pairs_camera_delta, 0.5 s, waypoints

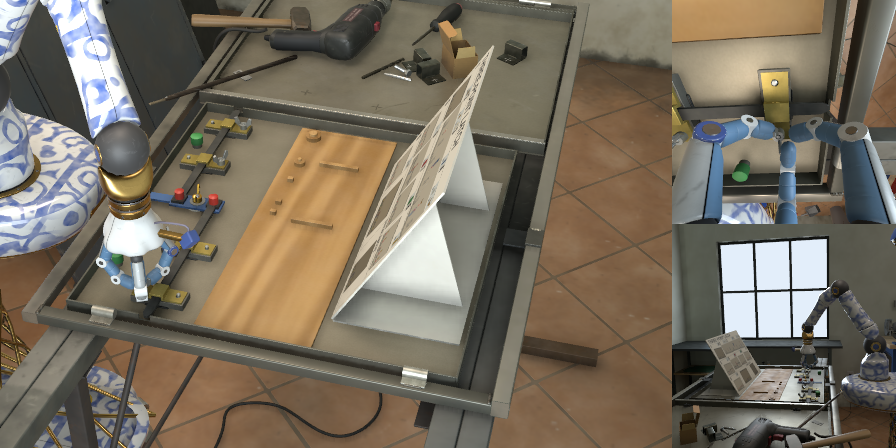R -292 95 1681, 0 79 61, -75 41 -53, 16, tips 0 -19 134, 13 7 132, -9 10 131. Base. Camera 2024, 1 -80 -61

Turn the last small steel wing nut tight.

position x=-1 y=+1 z=+0 rotation rx=-0.1 ry=+7.9 rz=+6.0 grip=-2 thumb thumb_x=+0 thumb_y=+4 thumb_z=-1 index index_x=+0 index_y=+0 index_z=+0 middle middle_x=-4 middle_y=-3 middle_z=+1 | base forward=+0 left=+0 turn_left=+0.0
